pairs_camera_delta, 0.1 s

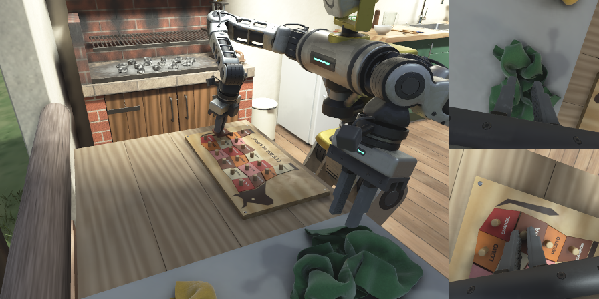R -18 -74 1092, -20 71 67, 58 -47 67, 11. L 189 99 505, -22 91 35, -44 -42 80, 25. Base. Camera 498, 0 -88 -47

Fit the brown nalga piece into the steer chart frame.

R: position x=+0 y=+6 z=+2 rotation rx=+0.0 ry=+0.2 rz=-0.3 grip=-3 | L: position x=+0 y=+0 z=+0 | base forward=+0 left=+0 turn_left=+0.0
